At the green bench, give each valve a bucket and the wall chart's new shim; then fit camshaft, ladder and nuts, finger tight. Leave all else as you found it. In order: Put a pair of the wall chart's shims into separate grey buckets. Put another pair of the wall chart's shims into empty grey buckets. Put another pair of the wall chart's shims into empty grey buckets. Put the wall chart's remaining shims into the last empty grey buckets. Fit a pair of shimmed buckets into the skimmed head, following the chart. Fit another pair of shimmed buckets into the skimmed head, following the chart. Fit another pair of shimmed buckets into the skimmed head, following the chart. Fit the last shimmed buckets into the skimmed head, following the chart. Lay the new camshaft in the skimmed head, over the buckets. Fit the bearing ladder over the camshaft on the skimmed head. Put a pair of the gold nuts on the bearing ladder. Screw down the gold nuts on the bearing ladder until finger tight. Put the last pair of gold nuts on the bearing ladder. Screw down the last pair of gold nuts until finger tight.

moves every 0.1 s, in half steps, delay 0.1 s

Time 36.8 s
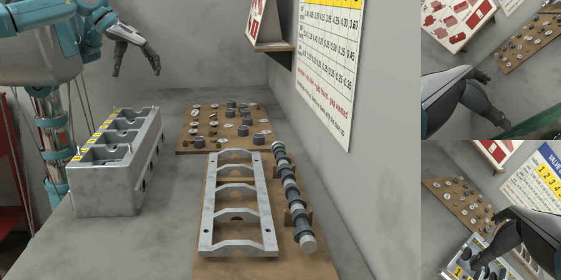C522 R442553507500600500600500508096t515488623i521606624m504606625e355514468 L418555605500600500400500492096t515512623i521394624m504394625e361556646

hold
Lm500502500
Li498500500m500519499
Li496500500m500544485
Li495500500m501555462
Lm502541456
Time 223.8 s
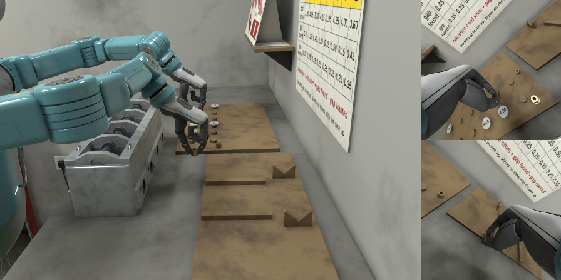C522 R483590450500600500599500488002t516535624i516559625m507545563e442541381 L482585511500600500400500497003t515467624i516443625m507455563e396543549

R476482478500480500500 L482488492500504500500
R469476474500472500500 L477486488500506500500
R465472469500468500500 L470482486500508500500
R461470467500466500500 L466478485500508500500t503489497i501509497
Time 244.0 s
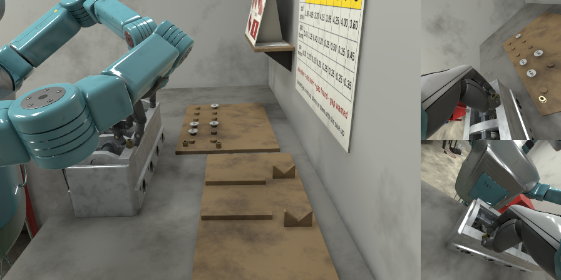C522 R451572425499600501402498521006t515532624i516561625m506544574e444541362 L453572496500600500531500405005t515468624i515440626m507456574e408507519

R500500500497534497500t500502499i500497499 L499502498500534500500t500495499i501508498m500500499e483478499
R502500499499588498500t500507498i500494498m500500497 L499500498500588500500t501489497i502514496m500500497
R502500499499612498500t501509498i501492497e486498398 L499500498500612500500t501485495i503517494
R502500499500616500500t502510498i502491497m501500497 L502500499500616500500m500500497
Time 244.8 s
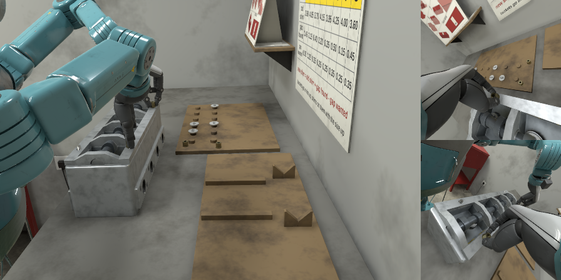C522 R451573425500600498479502598002t514534624i516558624m506544569e437537338 L453573496500600500425500434002t515466624i517442626m507456569e394509536

R499498498503602500500t503514496m500500497 L499500498500600500500
R497498500502598499500m500500497 L499500498500596500500m500500497
R497498500502594499500e485442513 L499498498498594501500
R497498500502594499500m500500497 L499498498498594501500m500500497
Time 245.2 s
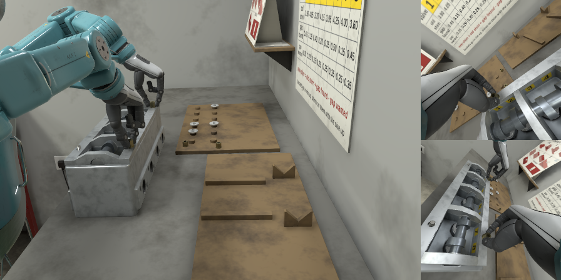C522 R451573424500600499550501586002t515534624i517558625m507544565e431527331 L453573496500600501400500501002t515465624i516442626m507456566e381521551

R498498501502596499500 L497498500498594501500
R498498501502596499500e505446570 L497500500498594501500
R497498503502596499500 L499500498498596501500e521534503
R497498503499602498500 L498500501498600501500e544544496
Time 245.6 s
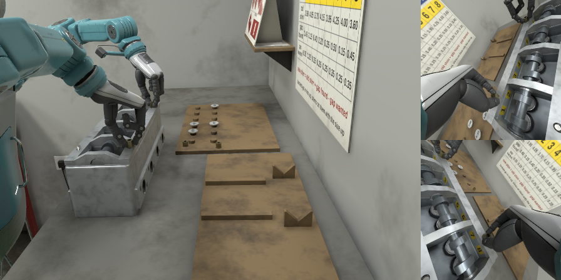C522 R451573424499600500594501534002t515534624i517559625m507544563e431516340 L453573496500600501423500564002t515466624i516442626m507456563e377530556

R500498503499608498500e496450609 L498500501500608500500
R500498503499612498500 L498498501500614500500t504486496i502516494m500499499
R498498501499614498500e492478607 L498498501500616500500
R498498501499616498500 L500500500500614500500
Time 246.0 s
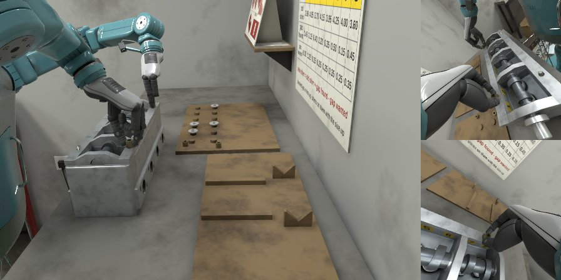C522 R451573424499600500590501457002t514534624i517559625m507544563e431507362 L453573496500600500493500600002t515466624i516442626m507455563e389536552

R498498501499614498500t503511496i501489496m500501500e482486589 L498500501502612499500t502488496i502514495e583494436
R500498503499590498500t501505499i500495499e478484569 L498500501502590499500t500495498i501506498
R500498503499560498500t500499500i501500500m500499500e483490544 L498498501500558500500t499500500i500499500
R500498503499530498500t500499500i501501500m500499500 L498498501501530502500t499501500i500499500
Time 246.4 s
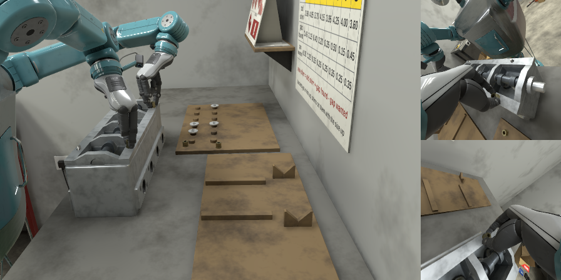C522 R451573424500600500540500408003t514534624i516560625m507545563e428504379 L453573496500600499560501580004t516467624i516441626m507455562e406535540

Rt500498500i500501499 Lt500501500i500498500
R500500500500502500500t500497500i499501499 L500500500502502499500t500502500i500498500
R499500498i500501500 Lt500504500i500496500m500500501
Li500496500m500502504
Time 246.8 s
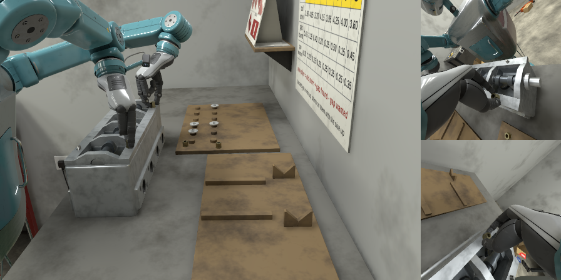C522 R451572425500600500531500405007t514532624i516562625m507544563e427504382 L453572496500600500567500574008t516469624i516438626m507455562e408535537

Lt500502500m500503506
Rt501499500m500500503 Lm500500505
Ri499501500m500500506 Lm500500504
Rt501499500m500499507 L502500499
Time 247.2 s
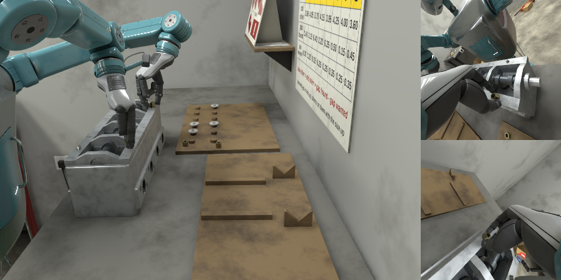C522 R451572425500600500531500405008t514530624i517563625m507544565e427504382 L453572496500600500567500575011t515471624i516435626m507457568e408535537

Ri499502500m500500506 Lm500500502
R500500500500498500500i499501500m500501504 L503500500500498500500m500500502
R500500500500462500500t500499500m500500502 L501500502500462500500m499500502
R500500500502418499500m500500502 L500500500500418500500m499500502e442496553
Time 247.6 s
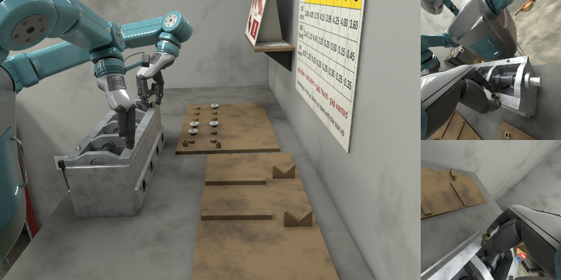C522 R451573424500600500535500406010t515529624i515565625m507544572e427504382 L453573496500600500564500577011t515472624i516435626m507457571e408535537

R498498501502394499500 L497498500500394500500m500500502
R500498500500388500500m499500502e499490416 L497498500500386500500m500500502
R502500499500388500500 L500500500499384498500m500499502
R500500500500388500500 L500500500499386498500
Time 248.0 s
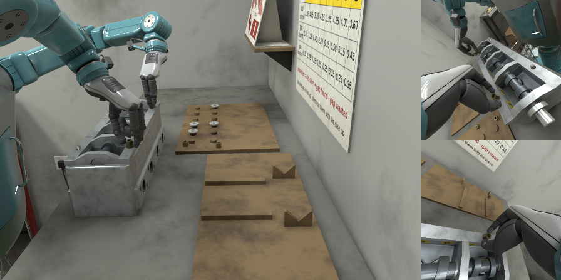C522 R451572425500600500590500457010t515529624i515565625m506543574e427501369 L453573496500600501492499600011t515472624i516435626m506457573e394535549

R499500498500392500500e505532393 L499498498499392498500e430490529
R500500500500398500500 L500500500497398500500
R500500500500400500500e498546406 L500500500497400500500
R502502499500402500500 L500500500497402500500
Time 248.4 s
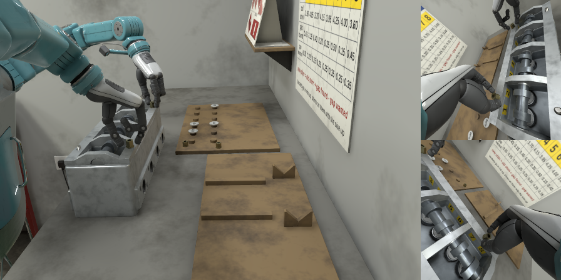C522 R451572425500600500594500534010t515529624i515565625m506543574e428507346 L453573496500600501424499565012t515472624i516435626m506456574e380534556

R502500499500404500500 L502498499499402498500
R502500499500406500500 L502500499500404500500e527464479
R502500499500408500500 L500500500500406500500
R501500502500406500500 L501500502500406500500
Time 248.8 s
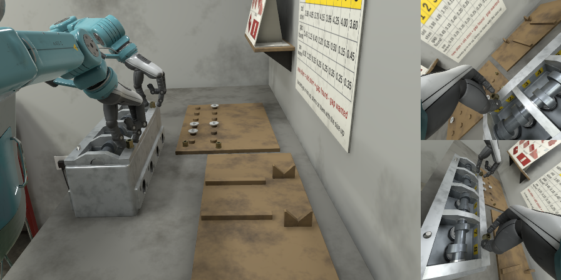C522 R451572424500600500550500587010t515529624i515565625m506543574e428519332 L453573496500600500400500500012t515472624i516435626m506456574e381528554

R501500502500402500500e543606513 L503500500500404500500e560448448
R502502499500398500500 L502500499500398500500
R502504496498392501500 L502500499500392500500
R498500501499388498500 L500500500500388500500e567460418
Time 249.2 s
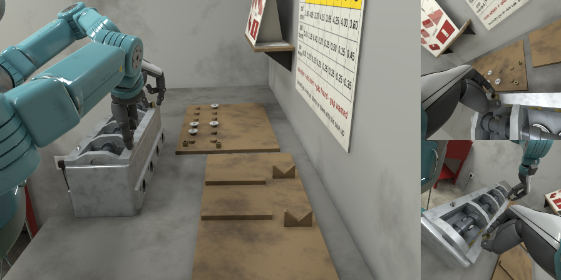C522 R451572424500600500480500598010t515529624i515565625m506543574e435537334 L453572496500600500425500433012t515472624i516435626m506456574e393518543

R498500504500386500500 L500502500500386500500e552448410
R500502500500386500500t500504500i500496500 L500500500500386500500t500495500i500507499e542452408
R500502500499386498500 L500500500500388500500e535464415
R498500501499398498500i500495500 L500500500500402500500i500507500
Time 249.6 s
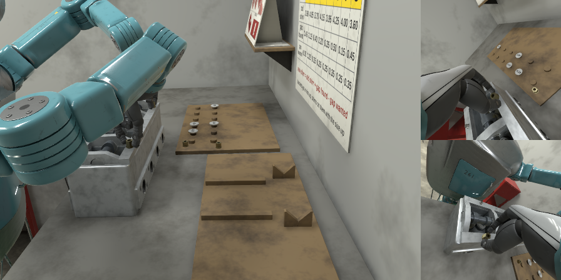C522 R451573424499600501414499551008t515530624i515563625m506543574e442542352 L453573496499600500500500400008t516469624i516438626m506456574e405509525

R498500501499428498500t500503500i500495500e502486567 L500500500502430499500t500496500i499500500e521496460
R500502500497480497500t500501500i500498500 L499502498500480500500t499498500i500502499e502484475
R500500497497546497500t501506498i501494497m500500498 L499500498500548500500t500495498i501507497m500500499
R500500497499594498500t501511497i502489496m501500497e492502412 L499500498500596500500t501490497i502513496m500500497
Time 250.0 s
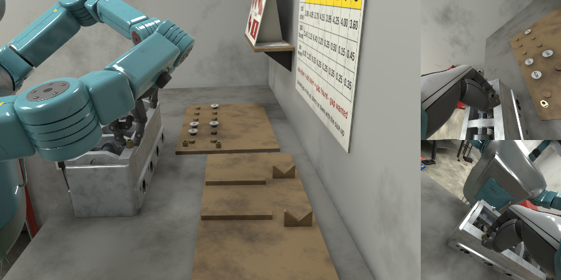C522 R451573425500600500402500519004t515532624i516560626m506543574e444540366 L453573496500600500533500406004t515467625i515439626m506456574e409506515

R502500499499612498500t502514496i502486495 L499500498500612500500t501485494i503517494
R500500497500616500500t503513496m500500497e475490395 L499498498499614498500m500500497
R499500498500616500500t503514496i502485495m500500497 L500498497500614500500t501486495m500500497e448536593
R499498498502614499500m500500497 L500498497500610500500m500500497
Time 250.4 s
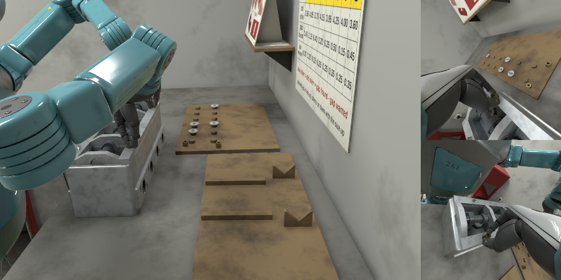C522 R451573425500600499445501584002t514534624i516559625m506544571e441540346 L453573496500600500454500411002t516465624i516441625m506456571e399504527

R499498498502610499500m500500497 L500498500499606498500m500500497
R497500497503604500500e464450452 L499498498499602498500m500500497
R497500500503600500500t504513496m500500497 L500498500500598500500
R497498500502596499500 L500498500501596502500m500500497e447552551
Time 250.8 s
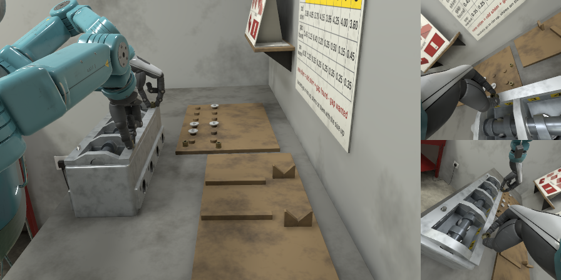C522 R452573424500600499521501598002t513534624i516559625m507544567e433532332 L453573496500600500405500469002t515466624i516442625m506456567e387516546

R496498501500596500500i502487495m500500497 L500498500500596500500
R494498502502596499500 L498498501500594500500
R494498502502596499500t506513496m500501498 L498498501500594500500t502485495i502514495m500500497e485530516
R495498504502594499500 L500498500500596500500e507532508
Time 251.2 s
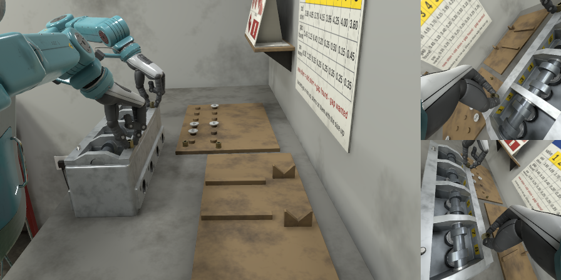C522 R452573424500600499579501561002t512535624i516558625m507544564e430521334 L453573496499600500407499537003t515466624i516442625m506456565e378527555

R495498504502596499500 L500498500500596500500e528542502
R497498505502604499500 L501498502500602500500
R497498505500610500500e495450613 L498498501500610500500
R498498504499614498500 L498498501500614500500
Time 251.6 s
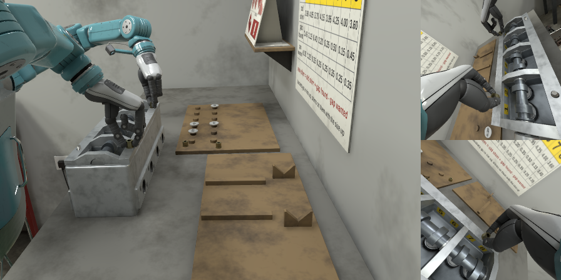C522 R451573424499600500600501493002t513535624i516559625m507545563e432511351 L453573496500600500456500590003t516466624i516442625m506455563e382534555

R500498506500614497500e492480607 L500498500500616500500
R500498506500614497500e492490597 L500498500500616500500
R501498504499610498500t505510497i502490497e481484588 L500498500502612499500t500489496i502511496
R502498506499584498500t502503499i501496499e472478572 L500498500503586500500t500496499i501504499
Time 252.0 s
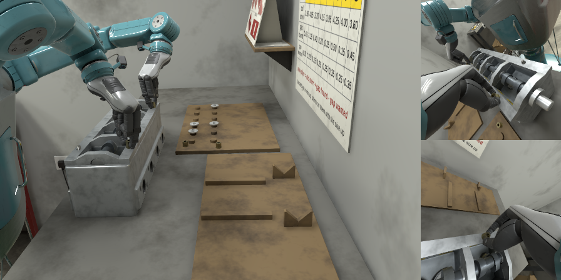C522 R451573424499600500562501421002t513535624i516559625m507545563e430506372 L453573496501600499537501593003t517466624i516442625m506455563e399535546

R502498506500554497500t500499500i500501500 L500498500504554502500t500501500i500499500
R503498503500526497500t500498500 L500498500504528502500i500499500
Rt500498500i500500499 Lt499502500i499499500
Rt500497500i500501499 Lt499502500i499498500
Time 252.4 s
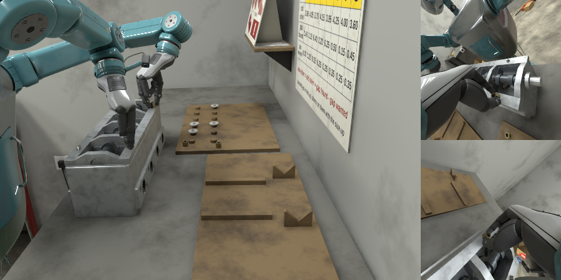C522 R451573425500600500532500405005t513533624i516562626m507545563e427504382 L453573496500600499567501575006t517467624i516439626m506455563e408535538

Rt500497500i499502499 Lt499503500i499497500
hold
R500500500500502500500i500501500 L501500502500500500500i500498500m500501504
R500500500500478500500t501499500m500501503e494490490 L500500500500474500500t499501500
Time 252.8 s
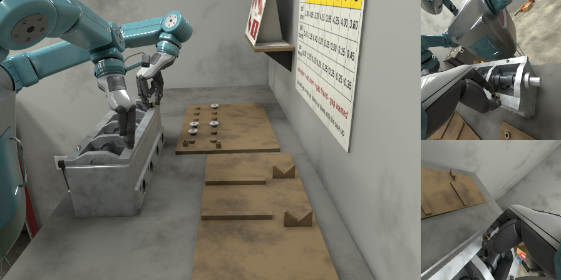C522 R451573425500600500532500405009t513530624i515563625m507545563e427504382 L453573496500600500567500575010t516470624i515436626m506456563e408535537

R500500500500438500500t502499501i500501501m500498507 L500500500500430500500m500501508
R500498500500410500500m500499504 L498500501500400500500m500500505
R499498498500400500500m500499506e498486428 L498498501500388500500e413498565
R500500500502398499500t501500500m499500505 L500500500499386498500m500500502
